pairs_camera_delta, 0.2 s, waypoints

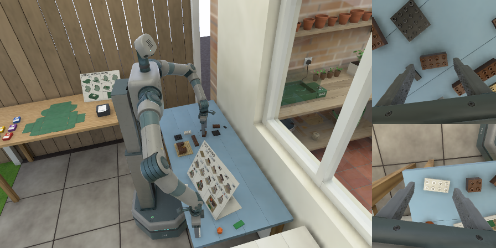R 61 594 1366, 6 80 60, 0 -60 80, 82. L 158 50 2072, 7 79 60, -25 60 -76, 82. Base. Camera 1358, -7 -79 -60

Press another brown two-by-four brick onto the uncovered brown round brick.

R: position x=+0 y=+0 z=+0 | L: position x=+2 y=+21 z=+15 rotation rx=+0.0 ry=-0.7 rz=-0.5 | base forward=+0 left=+0 turn_left=+0.0
